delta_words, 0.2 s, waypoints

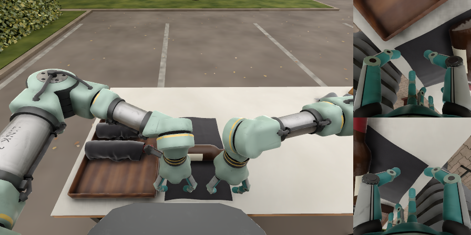R 147 519 222, 0 100 0, 0 0 -100, 59, tips 0 -37 147, 32 19 147, -32 19 147. L -4 520 227, 0 100 0, 0 0 100, 58, tips 0 37 147, 32 -18 146, -32 -19 146. Base. Head 0 45. Camera 1396, 0 71 71, 100 0 0

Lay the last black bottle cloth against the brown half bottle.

R down 18 tipaway 0 close 1t500500500i500500500m500500500 L right 2 down 19 tipaway 0 open 1t500500500i500500500m500499500 B500500500 E500500
